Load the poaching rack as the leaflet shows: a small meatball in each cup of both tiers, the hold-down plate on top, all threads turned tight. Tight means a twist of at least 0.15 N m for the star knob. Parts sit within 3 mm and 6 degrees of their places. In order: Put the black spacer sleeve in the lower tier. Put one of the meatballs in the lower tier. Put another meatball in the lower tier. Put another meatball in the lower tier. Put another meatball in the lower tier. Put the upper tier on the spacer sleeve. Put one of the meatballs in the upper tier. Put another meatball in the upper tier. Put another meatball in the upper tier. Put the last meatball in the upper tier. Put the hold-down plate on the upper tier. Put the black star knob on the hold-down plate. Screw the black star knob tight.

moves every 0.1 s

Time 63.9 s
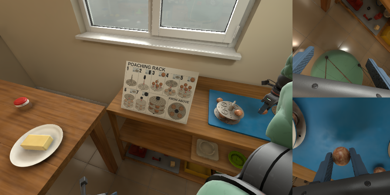C542 R663638367500600500591500541035e611470343 L450687280512593535597482513110e458669140

R455476529
R454476529
R453477529
R450480525
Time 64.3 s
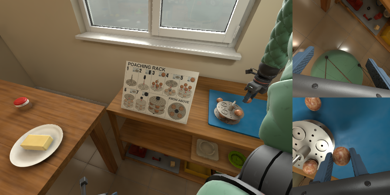C542 R644629380500600500591500541035e591463347 L450687280512593535597482513110e458669140

R447484519
R449492507e462494505
R453500497e471497504
R466506493
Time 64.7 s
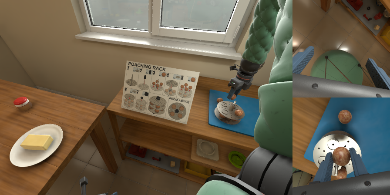C542 R621626384500600500591500541035e575459348 L450686280512593535597482513110e459669140

R480507495
R491504497
hold
hold
hold
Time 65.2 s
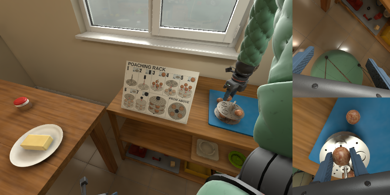C542 R617628384500600500591500541035e573459349 L450686280512593535597482513110e458669140

hold
hold
R500505499
R500512499
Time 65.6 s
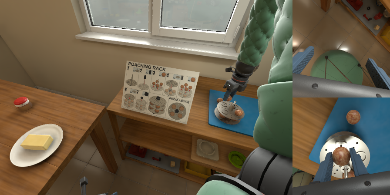C542 R617628384500600500591500541035e574460349 L450686280512593535597482513110e459669140

R500515499
R500513498
R499510498
R499508499501499500512
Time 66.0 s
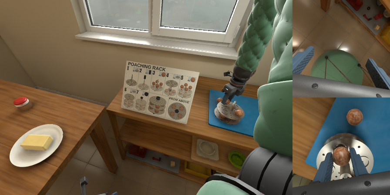C542 R617635383500600500591500540035e578464352 L450686279512593535597482513110e458669140

R499504499
R500500499500500500500
hold
hold
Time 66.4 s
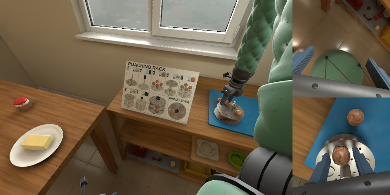C542 R617637384500600500591500541047e579465353 L450686280512593535597482513110e458669140

hold
R501488498
R504477499500501500507
R518469501500506500500
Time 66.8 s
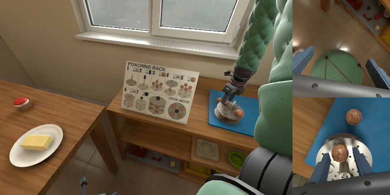C542 R618634383500600500591500541047e577462350 L450686279512593535597482513110e458669139

R535471502500511500500
R550480499500516500500e506505503
R558491494500519500500
R560502484500521499500
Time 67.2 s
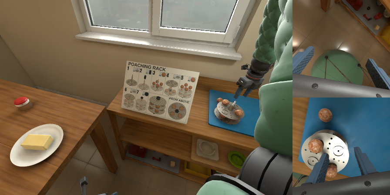C542 R634624384500600500597500524054e580462350 L450686280513593535597482513110e459669140

R556507475500521499500
R553510469500521499500
R551510469501521499500
R551511468501521499500
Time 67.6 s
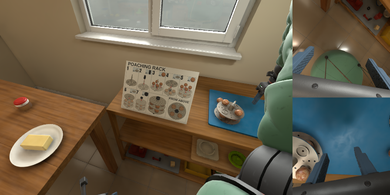C542 R660629372500600500599500489054e594468350 L450686279512593535597482513110e458669140

R552512467500521500500
R552512468500520500500
R551513468500520499500
R549512469500520499500e530528504
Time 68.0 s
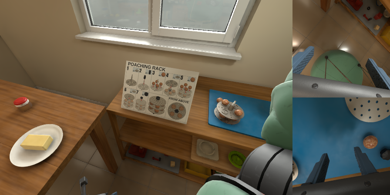C542 R682635359500600500592500460054e610476349 L450686280512593535597482513110e458669140

R544511472500518500500
R531510480500513499500
R519509487500508499500
R508504494
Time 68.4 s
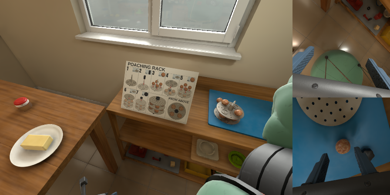C542 R695640351500600500582500443054e618485349 L449687280512593535597482513110e457669140

hold
hold
hold
R499505499
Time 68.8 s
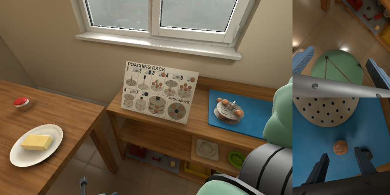C542 R697641350501600500581500442054e619485349 L449687280512593535597482513110e458669140

R499512499
R499517499
R499517499
R499515499500501500500
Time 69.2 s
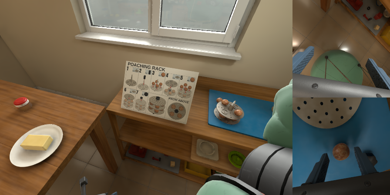C542 R696648350500600500581500442054e623489349 L449687280512593535597482513110e458669140

R499510499
R499504499
R499500499
hold
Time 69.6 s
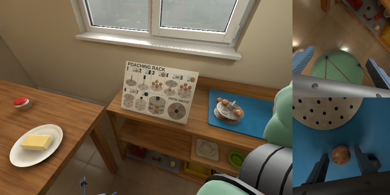C542 R696651350500600500581500441054e624491349 L449687280512593535597482513110e458669140

R500498499500500500478
R500498499
hold
hold
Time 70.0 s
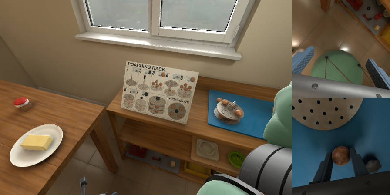C542 R696651350500600500581500441035e624492350 L449687280512593535597482513110e458669140

hold
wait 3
R498489500
R494480501501501500500
R479477508501504500500
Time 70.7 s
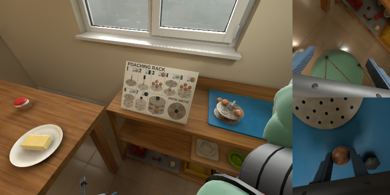C542 R695648351500600500580500441035e622489349 L449687280512593535597482513110e457669140

R463480513500508500500
R453482519499510500500
R450484520500511501500
R448483521500512501500
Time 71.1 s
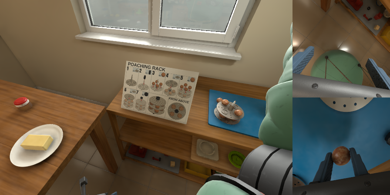C542 R678640359500600500572500430035e606481354 L450687280512593535597482513110e458669140

R449483519500512501500
R449483519500512500500
R449482520500512500500
R448482521500511500500
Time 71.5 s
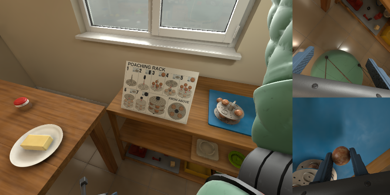C542 R656634368500600500558500418035e583475359 L450687280512593535597482513110e458669140

R450483520500511501500
R452485519500511501500
R459488516500509500500
R469493512500507500500
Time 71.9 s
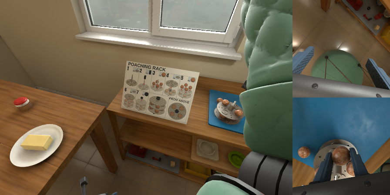C542 R637628376500600500545500411035e561473362 L450687279512593535597482513110e459669140

R481498506501505501500
R491500502
hold
hold
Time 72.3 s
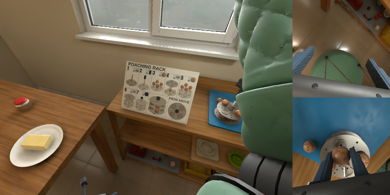C542 R632628378499600501541501409035e557473362 L450687279512593535597482513110e459669140

R499498499
hold
hold
R500505499500500499500
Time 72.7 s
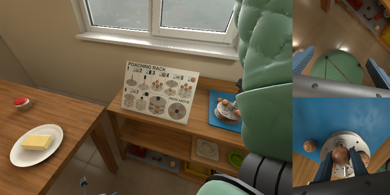C542 R632628378499600501541501409035e557473362 L450687279512593535597482513110e459669140

R500511499499500499500
R499514499
R499513500
R500511499
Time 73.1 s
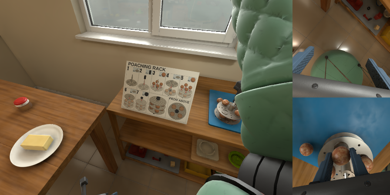C542 R632634378500600499541499409035e558477364 L450687279512593535597482513110e459669140

R500508498501500500512
R499504498
hold
hold
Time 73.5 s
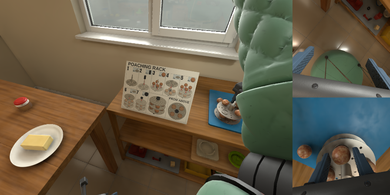C542 R631637378500600500541500409047e561478365 L450687279512593535597482513110e458669139

hold
hold
R500489499
R499478501500498500507
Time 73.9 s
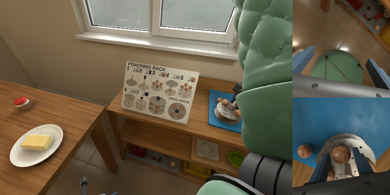C542 R631635378500600500541500409047e560477364 L450687279512593535597482513110e458669139

R494471513500491500500
R488472526500483500500
R484488538500475500500
R482508545499471500500
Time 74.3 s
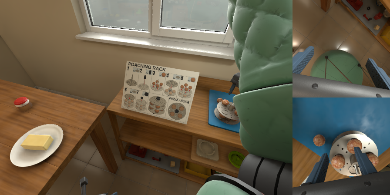C542 R628626389500600500560500420054e552474363 L450687280513593535597482513110e459669140

R484526540499474500500
R489532527500482500500
R494528514501489500500
R497519504
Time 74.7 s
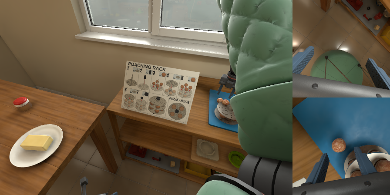C542 R623639401500600499581499441054e553483368 L450687279512593535597482513110e459669139

R498508499
hold
hold
hold
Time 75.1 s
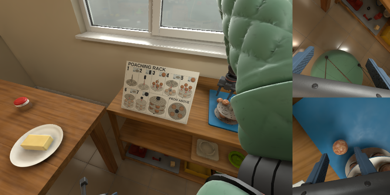C542 R622641401500600499581499441054e555484369 L450687279512593535597482513110e459669139

R500505500
R499511500
R499516500
R499517500501500500500
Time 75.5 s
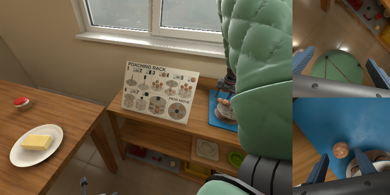C542 R622646402500600499581499441054e556487370 L450687279512593535597482513110e459669139

R499515500
R500510499
R500504498
hold
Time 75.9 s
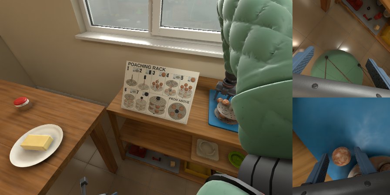C542 R622651402500600500581500441054e559490372 L450687279512593535597482513110e459669139

hold
R499498499500500500478
hold
hold
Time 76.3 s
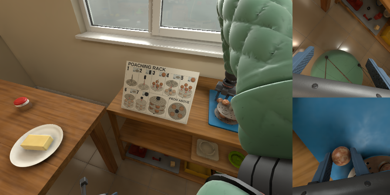C542 R622651402500600500581500441036e559490372 L450687279512593535597482513110e459669139

hold
hold
hold
R500487499
R499475498
